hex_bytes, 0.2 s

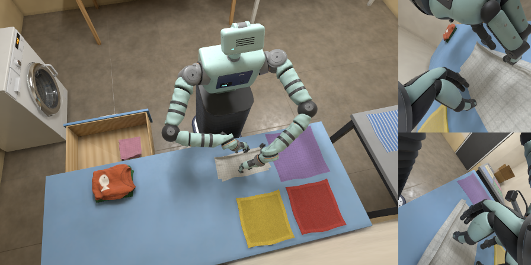R 244 1285 489, 2 99 -10, 98 0 22, 29, tips 12 19 104, 18 60 105, 3 60 105. L 267 1300 385, 2 99 -10, 97 0 24, 29, tips 12 -19 105, 18 -60 105, 3 -60 105. Base. Camera 2147, 0 90 43, 100 0 0

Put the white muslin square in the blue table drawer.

7FD7FC867800800800A298008008008008008008008008007FA7F482B800800800A34800800800800800800800800800800800800
